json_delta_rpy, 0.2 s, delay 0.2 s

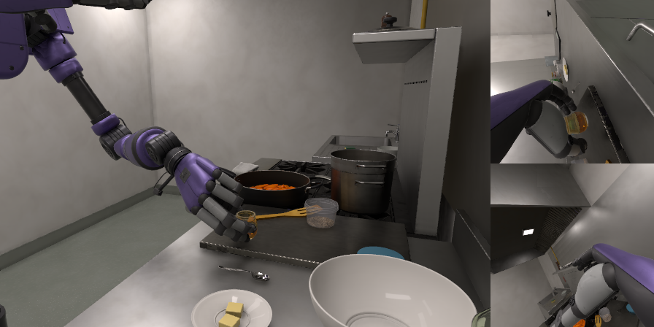R 682 -42 1520, -20 96 -21, 87 27 42, 168, tips 26 -19 216, 37 182 218, 7 183 219, -22 184 213, -49 181 180. L 894 220 987, 76 34 -56, -41 91 0, 89, tips 26 -24 218, 41 -139 219, 11 -139 219, -17 -71 114, -37 -68 104. Camera 1209 -589 1348, -35 91 -22, 94 35 -1

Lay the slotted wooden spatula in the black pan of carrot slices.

{"left": {"position": {"x": -15.1, "y": -7.3, "z": 12.8}}}
